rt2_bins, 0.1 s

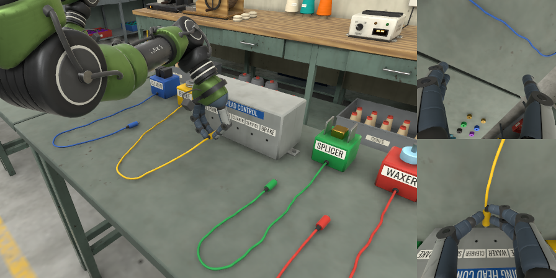R 499 -308 924, 6 1 -100, 28 96 2, 6, tips 0 -12 143, 12 11 146, -12 11 146. L 637 187 988, 0 0 -100, -100 0 0, 126, tips 0 75 145, 12 -74 147, -12 -74 147. Base. Camera -90 -527 1304, 79 31 -54, 34 -94 -3

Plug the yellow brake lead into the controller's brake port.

0 123 111 128 128 128 129 255 128 128 128 128 128 128 128 128 128 128 128 128 128 128 128 0 128 128 128 128 128 128 128 128 128 128 128 128
